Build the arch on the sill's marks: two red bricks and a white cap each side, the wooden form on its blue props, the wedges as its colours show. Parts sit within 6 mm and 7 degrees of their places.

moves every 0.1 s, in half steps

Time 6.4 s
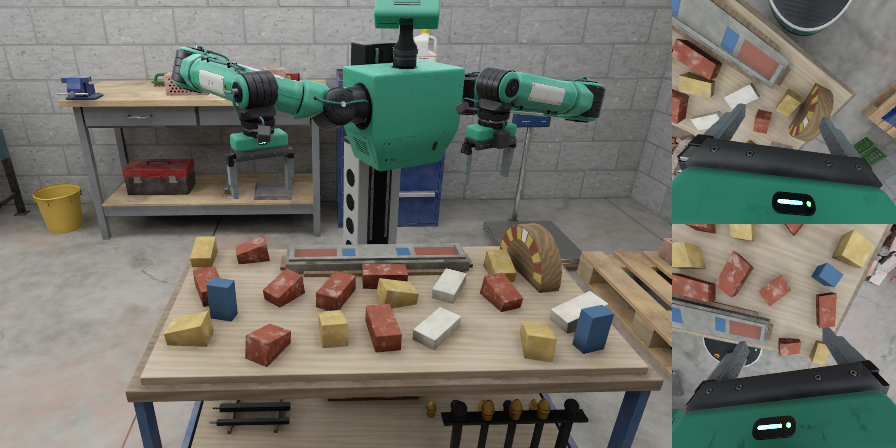C526 R464600500500600501410500456110e412546578 L592601527500600500590500544110e665566582

R501498504 L501498504
R501492504 L501492502
R500478503e501484494 L501478502e496482498
R501460502e501466494 L501462504e499464498
R502450503e501456494 L501450504e499454498
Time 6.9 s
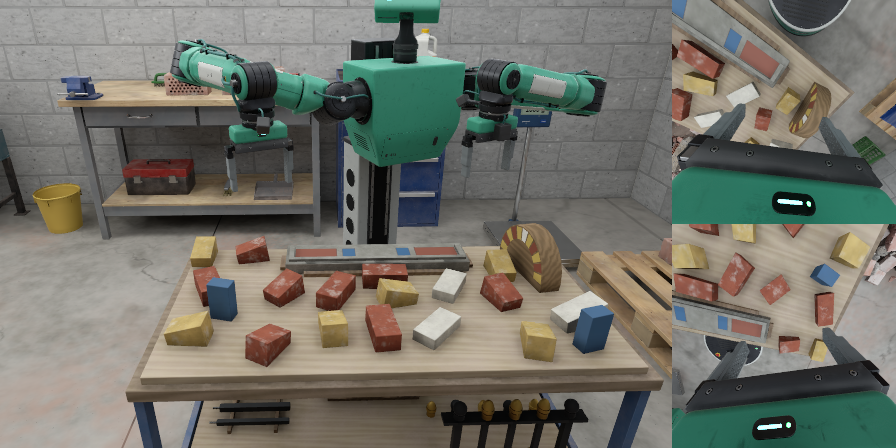C526 R464595500500600501410500456110e413542578 L592596527500600500590500544110e665562582

R501448504e501458494 L502448503e496454498
R500450503e502458496 L501450502e496456498
R500460503e501464494 L500462503e499462498
R501476504e499474496 L500478503e499476498
hold
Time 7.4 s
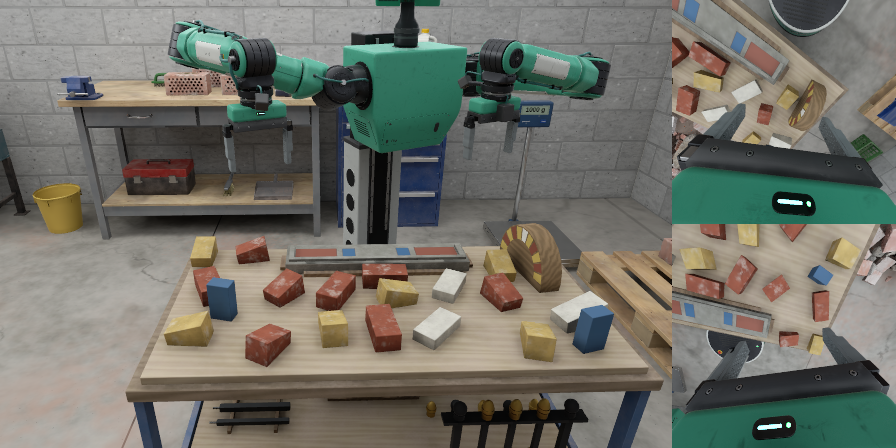C526 R464585500500600501410500456110e412531578 L592586527500600500590500544110e665551582

hold
L502498503
hold
hold
B501498495
B505492483
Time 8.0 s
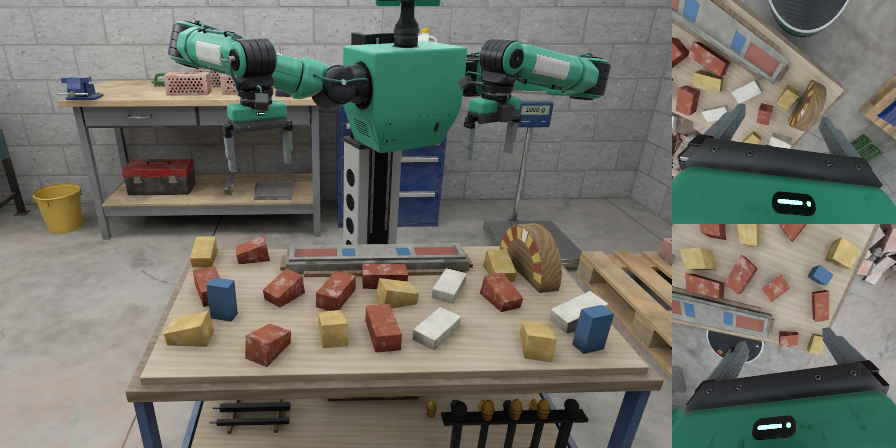C526 R463585501500600501410500456110e412531579 L592586527499600500590500544110e664551581

B510483467
B515475452
B518468441
B520464433
B520463430
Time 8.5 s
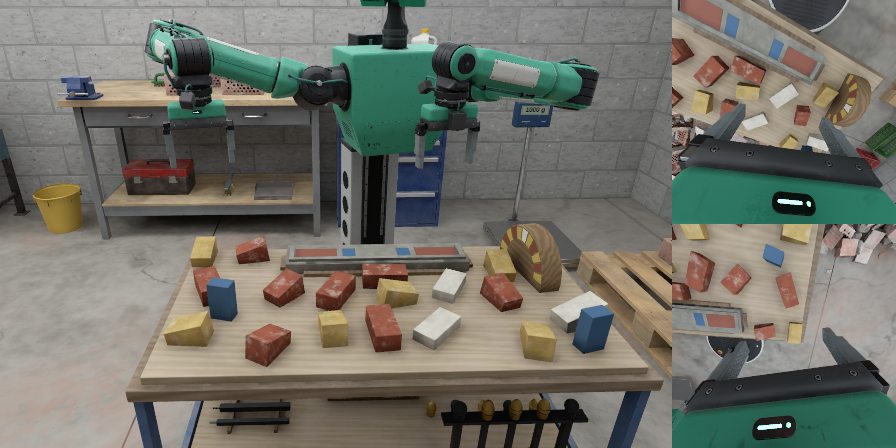C526 R427586506500600501404500473110e391531592 L558587508500600500596500527110e639551549

B519465432
B517468438
B515473448
R505496504 B511481461
B507489477
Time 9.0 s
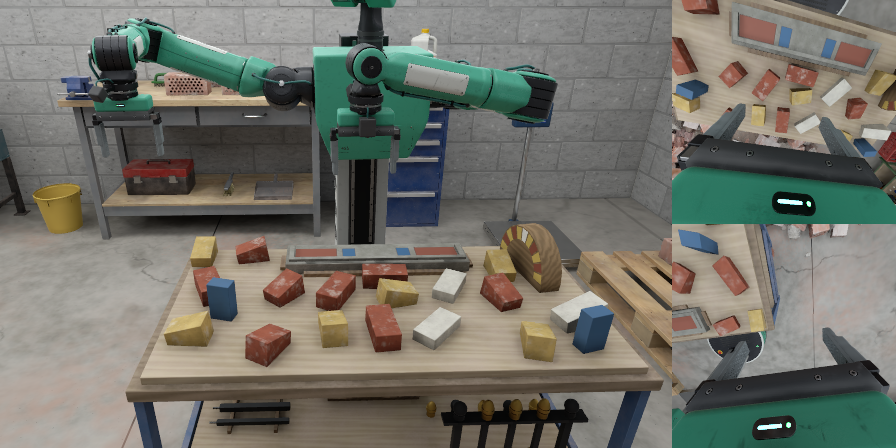C526 R387586521501600501400501494110e371530613 L516586496500600500600500506110e605551518

hold
hold
hold
hold
hold
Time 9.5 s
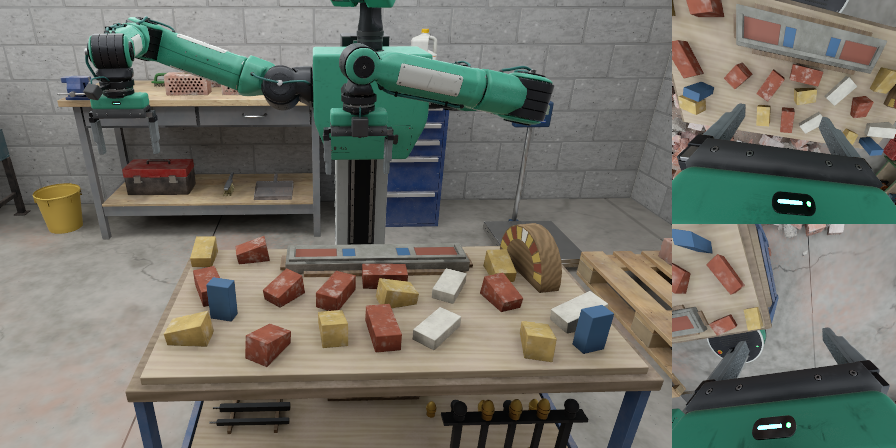C526 R386585522500600501400500495110e369531614 L514586496499600500600501505110e602551517

hold
hold
hold
hold
hold
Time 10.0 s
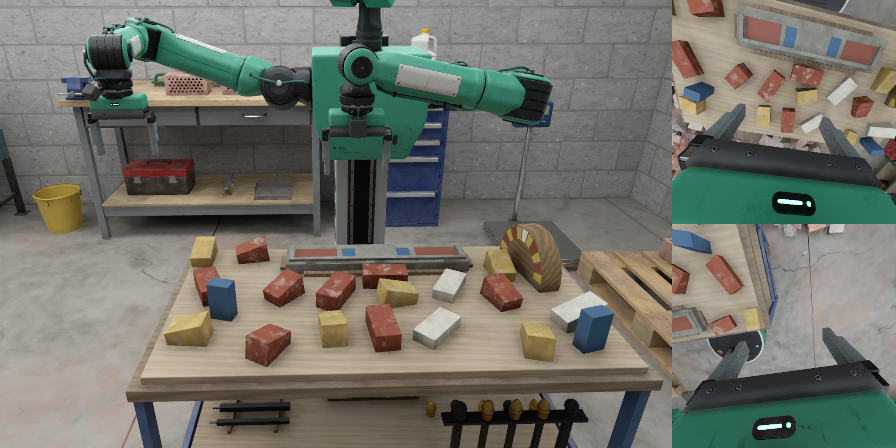C526 R385585522500600501400500495110e369531614 L514586496500600500600500505110e602551517

hold
hold
R502502503
R501508504499502498500e496514498
R499512506499502496500e493522500
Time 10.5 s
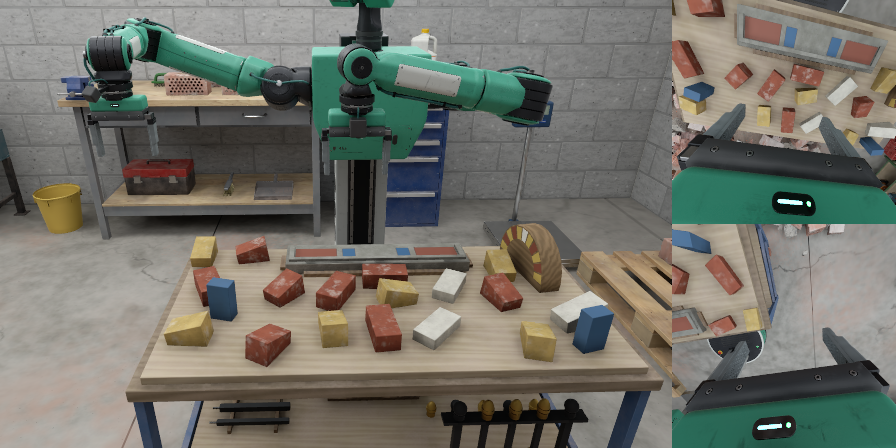C526 R385586522501600500400501496110e369531614 L514586496500600500600500505110e602551517

R499518506501502494500e490528497
R502522506501502494500e490530497
R505528504500502493500e489538498
R508532501498502491500e488548497
R510536500498500491500e488552491
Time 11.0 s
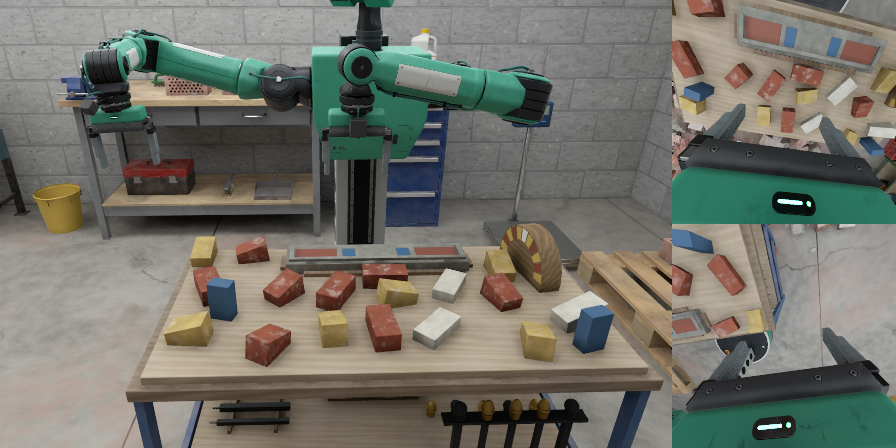C526 R386593522508600500400508497110e367540615 L514586496500600500600500505110e602551517

R515540496498500491500e489554488
R521542492500498490500e490554483
R529542489500496490500e492550476
R534544485501496492500e493554470
R540542480500494493500e494554465
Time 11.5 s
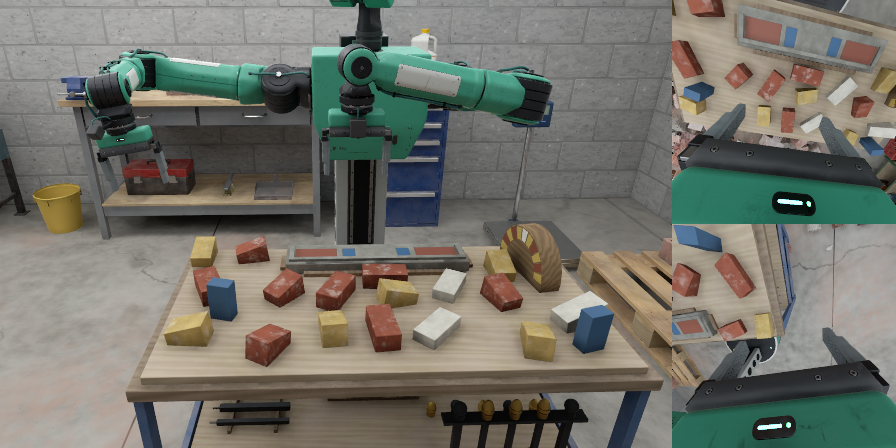C526 R391605519516599500401516495110e364552611 L514586496500600500600500505110e602551517

R547538475500492493500e496550458
R553534473500490493500e499542451
R556532471499490496500
R559526469499488498500
R562520469499486498500e507528440 Le496502501
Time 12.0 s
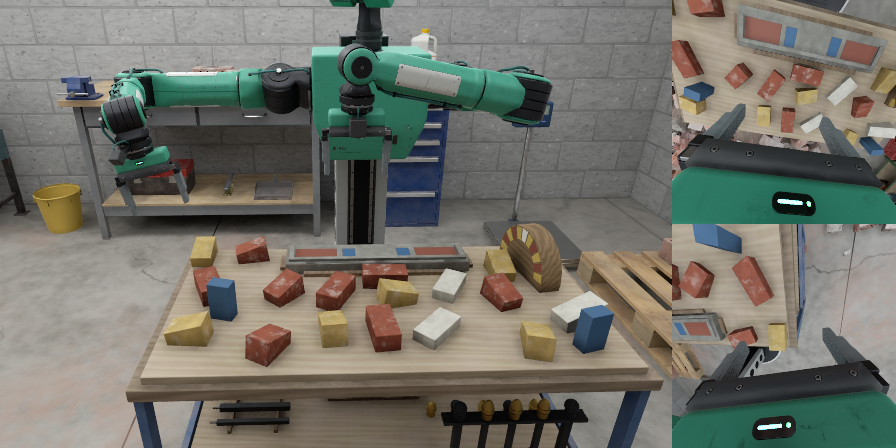C526 R405615511521598502403521486110e364564599 L514586496500600500600500505110e602551517

R561516467500486500500e509514438 Le494502499
R558508467497486502500e511506437
R556506471496486505500e512502439
R553500473498486507500e513496440
R548496474499486508500e516488441 Le497504500
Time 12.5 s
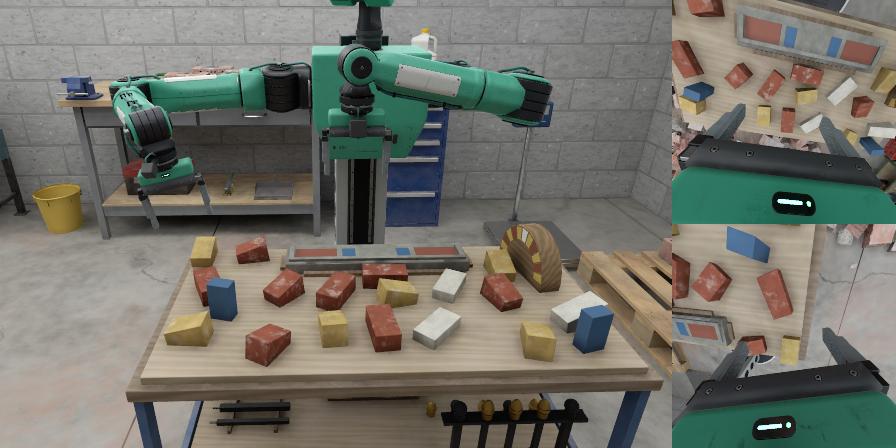C526 R419618503518598503405518473110e367565584 L514586496500600500600500505110e602551517

R542492476497486510500e517482445 Le497506500
R536490478496488511500e517478452 Le497504500
R530488480496490511500e518476457
R525488484497492510500e515472464
R519488486497492510500e515478466
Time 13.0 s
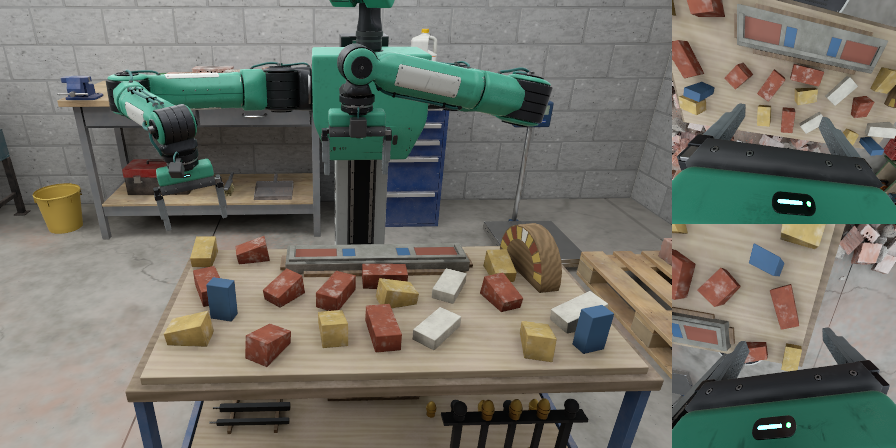C526 R428616496508600502407508463110e371559573 L514586496500600500600500505110e602552517

R516488488497492510500e513478473
R511490492497494510500e514476475
R510488493498496507500e510478483
R508490497498498504500
R506494498498498504500
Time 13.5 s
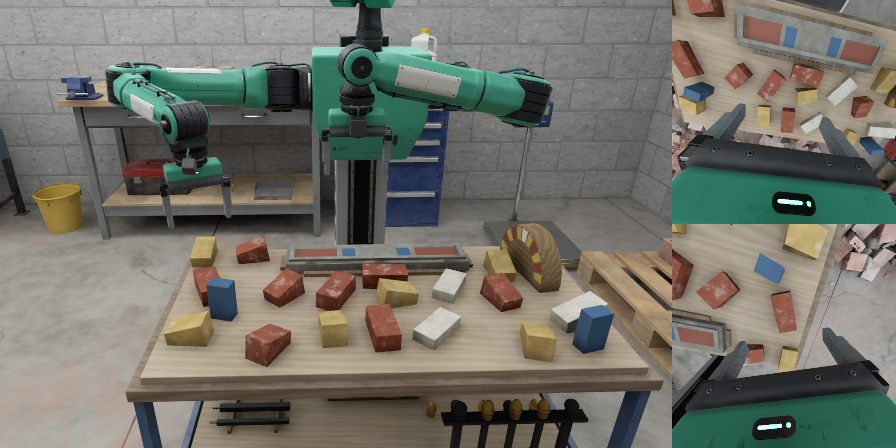C526 R430613493501600500409501459110e373554568 L514586496500600500600500505110e602552517

R503496500
hold
hold
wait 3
R504496505
hold
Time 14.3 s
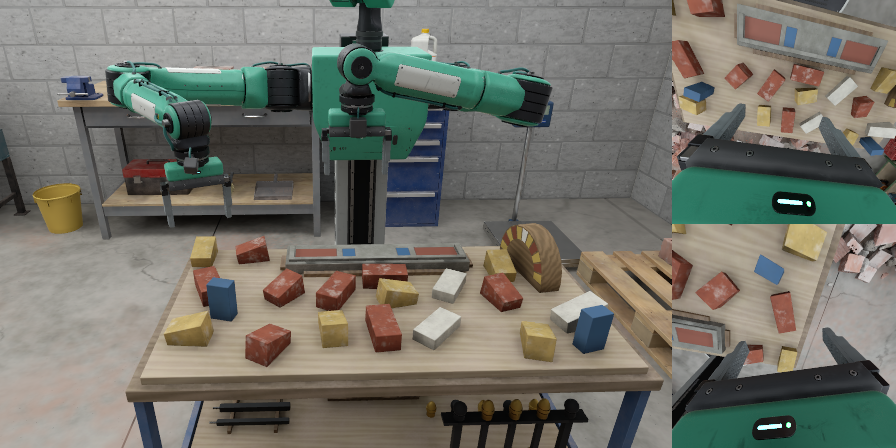C526 R431613493500600500409500458110e374554568 L514586496500600500600500505110e602552517

hold
hold
R501518502500500500460 L509518506500492500460e512490503
R502542503 L517542510500480500500e524488505
R502574503 L527566513500460500500e534508505
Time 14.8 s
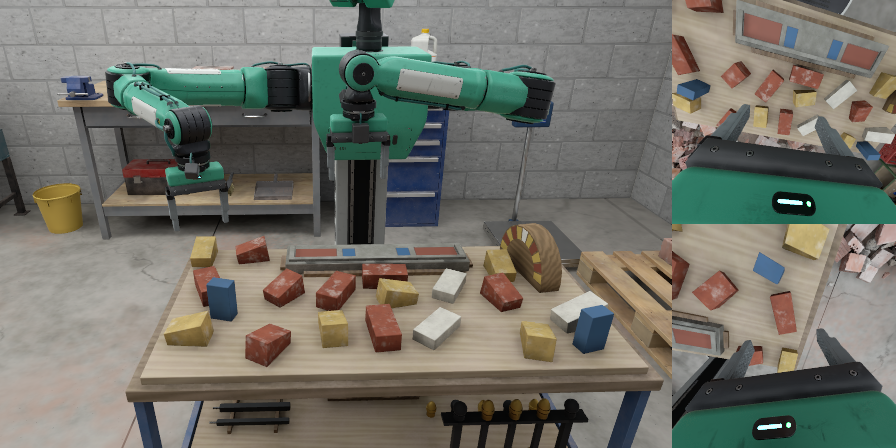C526 R431617494500600500409500458082e374554567 L515591496500600500599500511087e605550517

R504596505 L532582516498442501500
R501608504 L536590515498428501500
R502604503e508522481 L535588517501420502490
R502582503 L532584516501418502500
R502554503 L532584516498416501500
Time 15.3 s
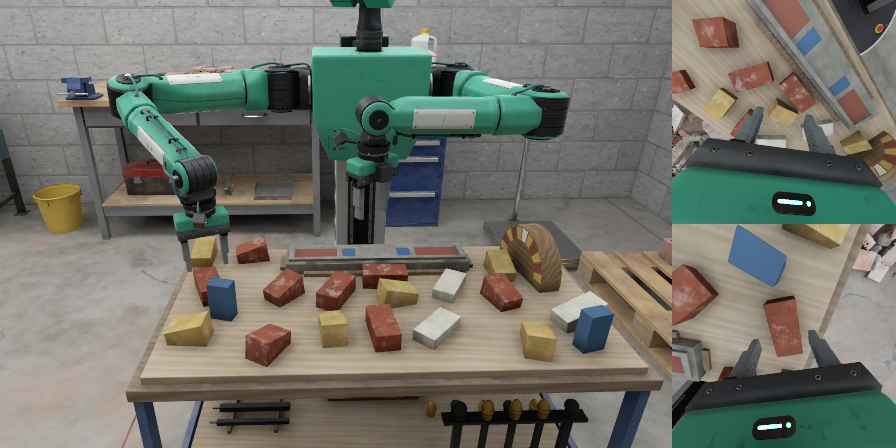C526 R431643494500600500409500458070e375561564 L524614500499600500572501569060e615561519

R500526503 L532586516500416500500
L533588518500418500500
R501498502 L534592515500426500500
L531592515498436501500
L522578509500456500500
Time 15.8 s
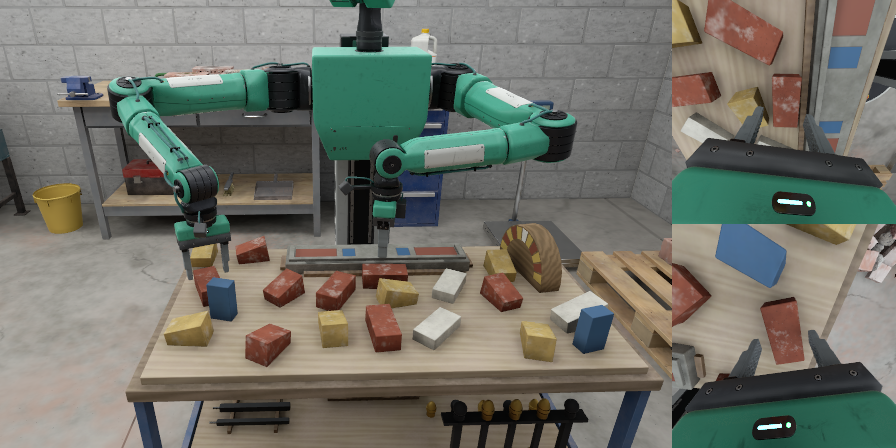C526 R431647494500600500409500458070e375562563 L532639503499600499510501599060e623574522

L510556507500478500500
L504530505500492500500
hold
hold
hold
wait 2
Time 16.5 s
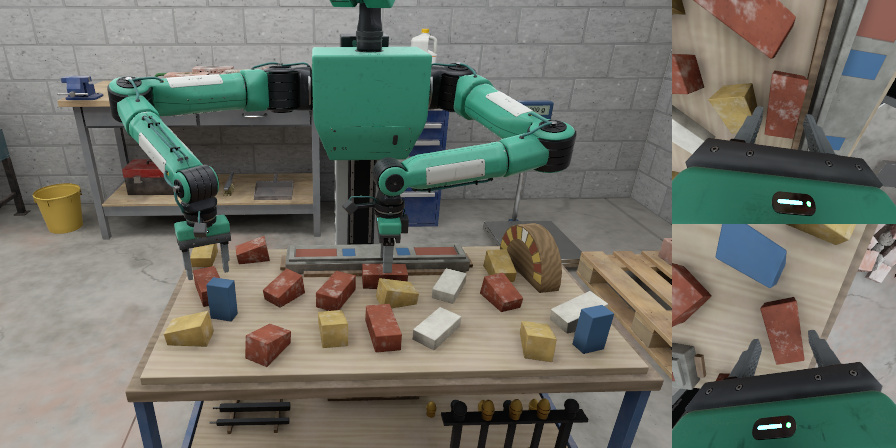C526 R431647494500600500409500458070e375562563 L533647504500600500500500600060e623579522

L502496503
hold
hold
hold
L501516502499500498500
L500534500
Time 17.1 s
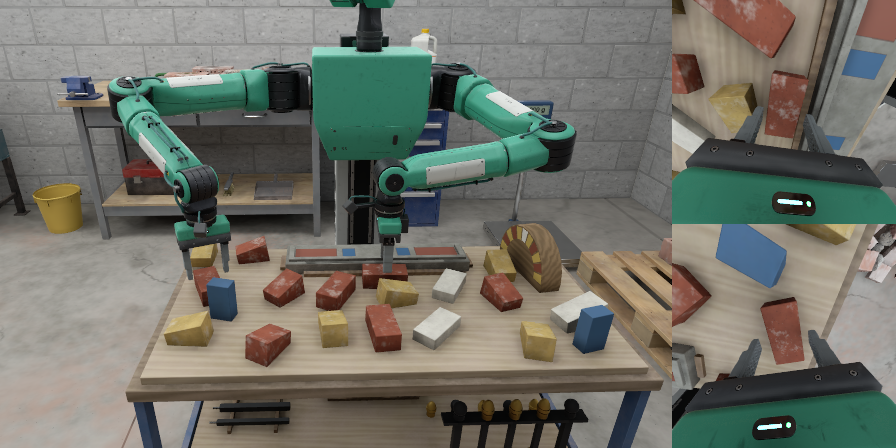C526 R431647494500600500409500458070e375562563 L533647504500600499500501600060e623579522

L500542500
L501536502
L502526503
L501516502500500500460
L501508502500500500460
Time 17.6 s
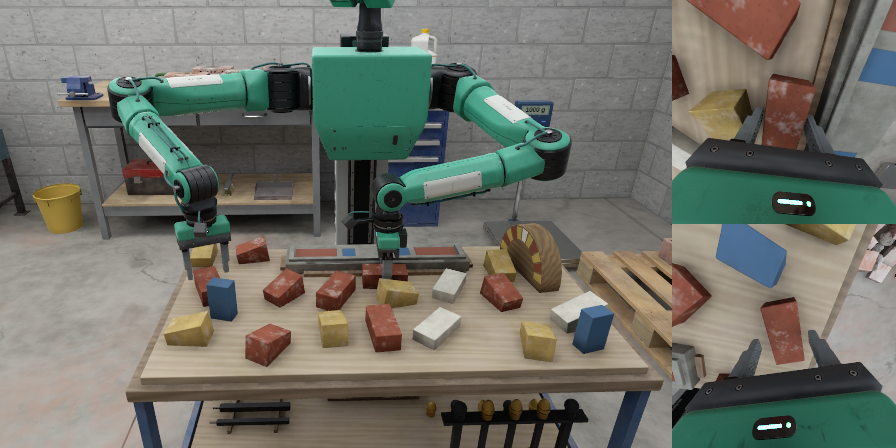C526 R431647494500600500409500458070e375562563 L533656504501600499500501600059e622584523

L500502503500500500460
L501500502500500500490
L501496502500500500490
L501480502500500500490
L502460503
L506442505e508466497
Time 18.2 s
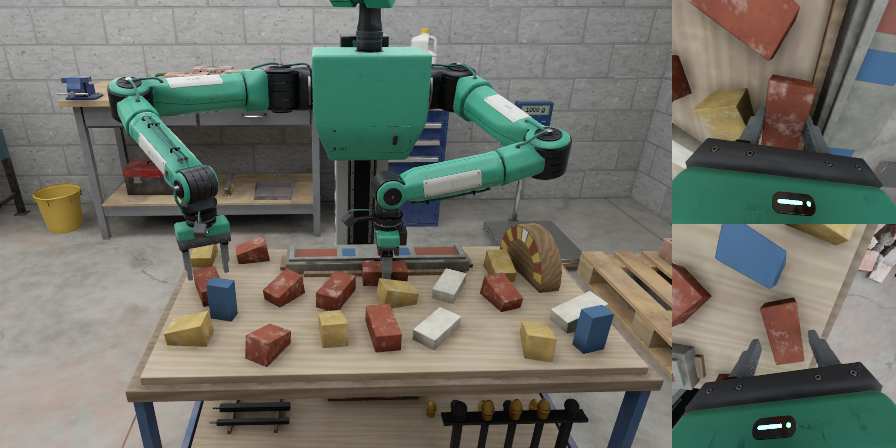C526 R431647494500600500409500458070e375562563 L533653504501600500500500600052e622582523

L512434509498500501500e514462499
L531444525e534472509
L554460542500498500500e555480521
L574470560e574478532
L588470572500498500500
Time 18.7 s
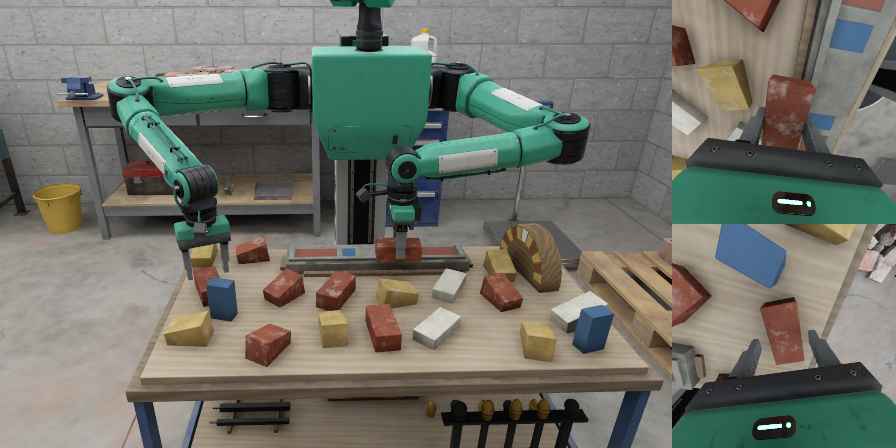C526 R431647494500600500409500458070e375562563 L543641512500600499499501600052e634574527

L594472577500496500500
L592476574
L580488565
R501498502 L565500551500498500500
L541516532
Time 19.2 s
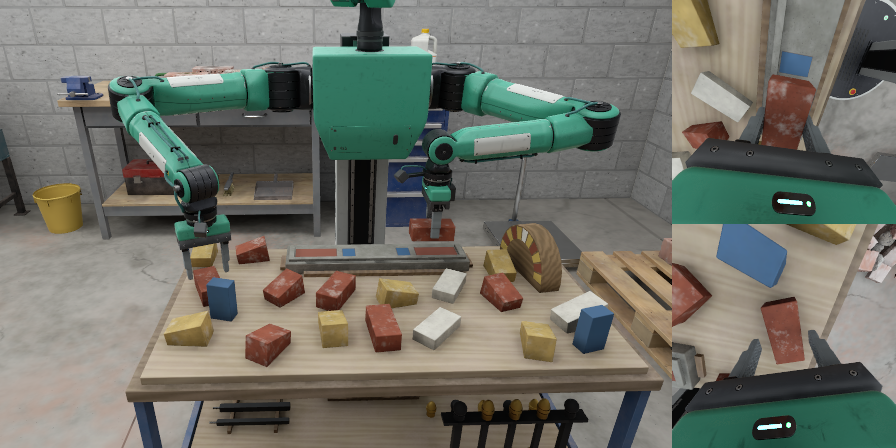C526 R431647494500600500409500458070e375562563 L565637529500600499497501600052e656572542

L518526514
L506520505502500499500
L501506502
hold
hold
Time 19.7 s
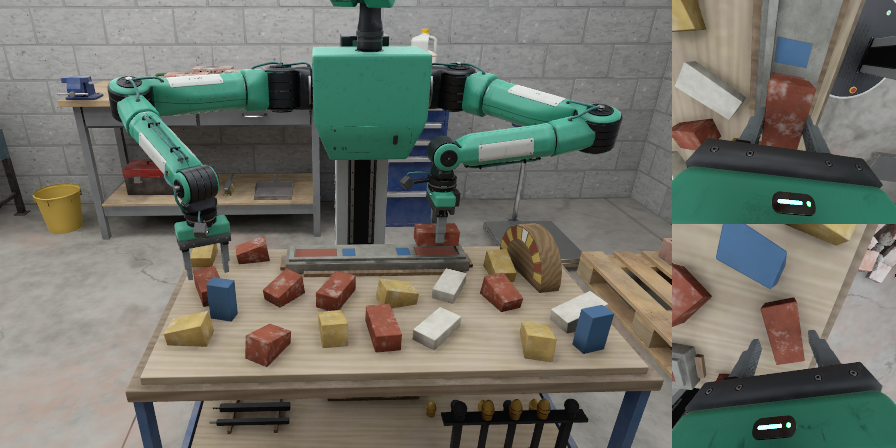C526 R431647494500600500409500458070e375562563 L567642530500600499496501600052e658574544

hold
hold
R500516503500498500500 L501510502
R497534502 L501522502500500503500
R497540502 L501528502
R500534503 L503524500
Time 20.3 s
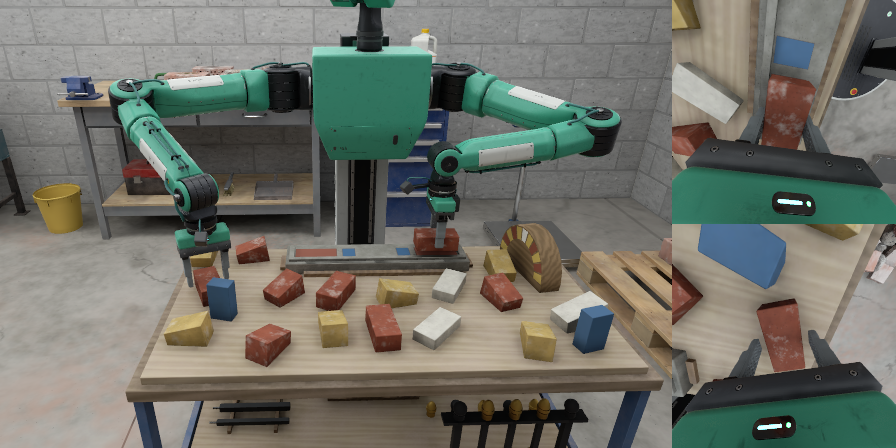C526 R430653494500600500410501457070e376564562 L568646530499600499496501600052e658577544

R502526503 L503516500
R501516502500500500460 L501510502500500500518
R501506502500500500460 L501504502
R501500502500500500460
R501498502498500501490
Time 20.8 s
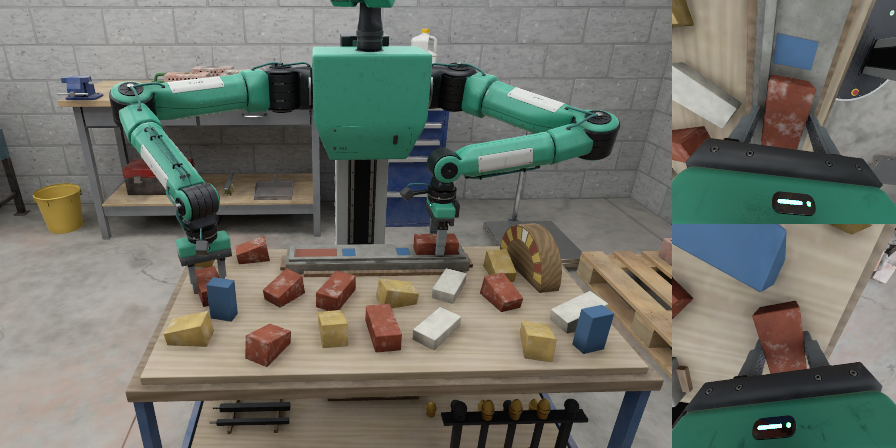C526 R431657494501600500410501457052e376565561 L568649530499600499496501600070e658578544

R501496502498500501490 L501496502
R501478502500500500490 L501478502e503482498
R502458503 L501458502500498500500
R508440507500496500500 L497452492500494500500
R518434511500490500500 L489456478500486500500
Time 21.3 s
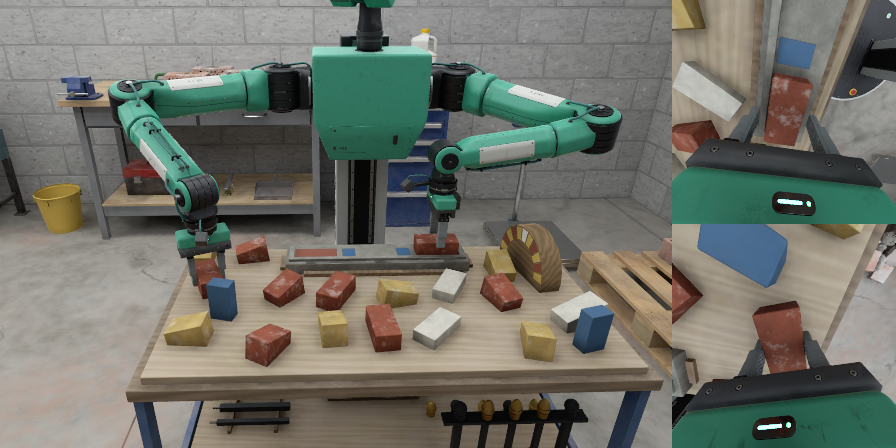C526 R431650495500600500410500456052e375563563 L567642529499600499495501600070e658574544

R542448523500480500500 L476472451500474500500
R566466538500470500500e508486487 L461488424500462500500
R587476550500458500500e515486474 L452498409500448500500
R596478556500448500500e523486463 L451500404500438500500
R601480559500440500500 L451500404498432501500
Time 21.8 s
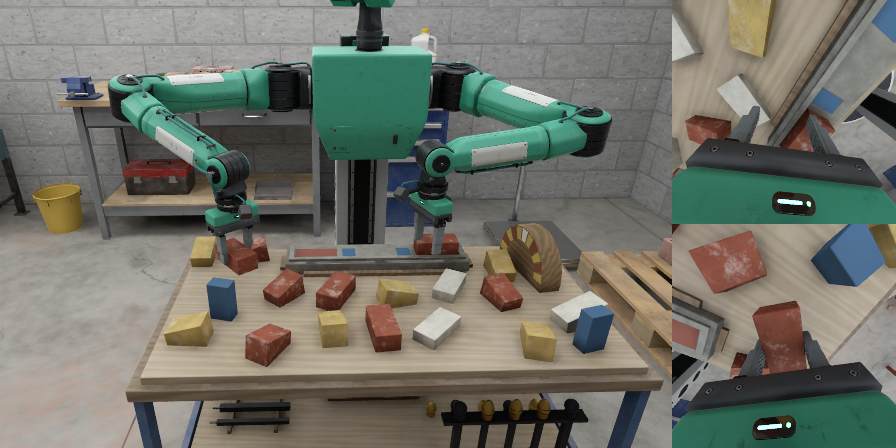C526 R449642505500600500428500430052e378560559 L557639509500600500457500590070e646574534

R601480559500438500500 L452500406498430501500
R600480558500436500500 L452500409500428500500e430504460
R599484559500438500500 L451502407500426500500
R601486559500440500500 L451502404497428500500
R602488561500444500500e570494426 L452504406497428500500
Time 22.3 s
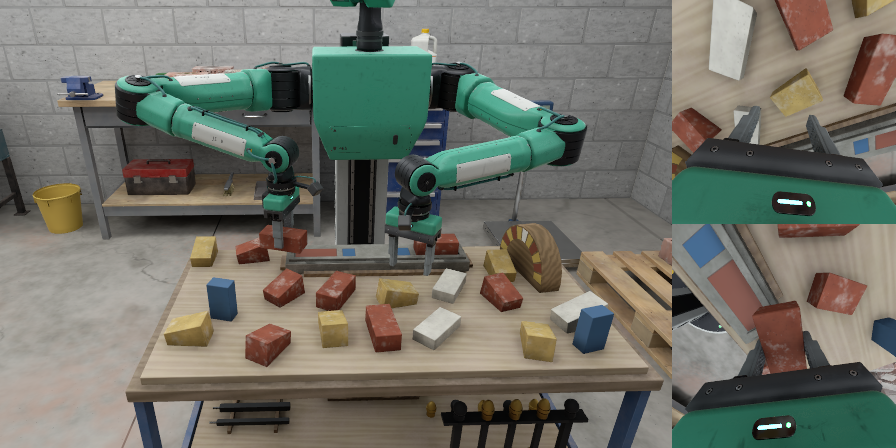C526 R475638520500600500478500403052e388558544 L543639484500600501411500545070e627576523

R593492555500456500500e570490430 L451506404497430500500
R579500546502468499500 L450508403498436501500
R551516532502482499500 L450510405500446500500
R525528517500492500500 L454516415500456500500
R508520507 L468526444497472500500
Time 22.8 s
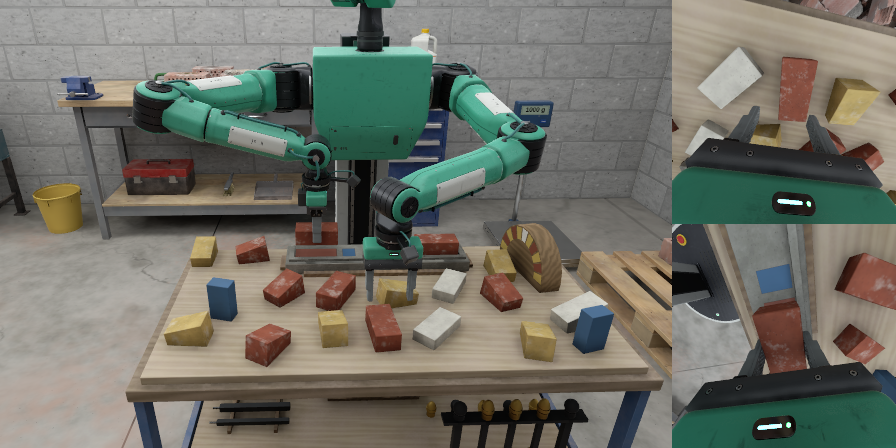C526 R492641529500600501504501400052e403559531 L530642459500600502400500492070e601578517

L486530471497486500500
R502496503500500500500 L497520490
L502506499
hold
hold
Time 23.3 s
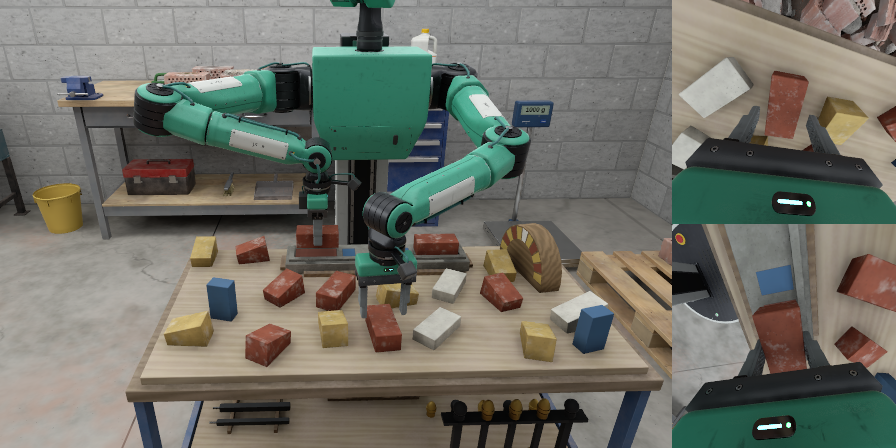C526 R492642529500600501504501400052e403560531 L528646454500600501401500486070e596580517

hold
R498510501 L504516502
R497522502498500501500 L504534502498502501500
R497526502 L504542502
R498522501 L501536502
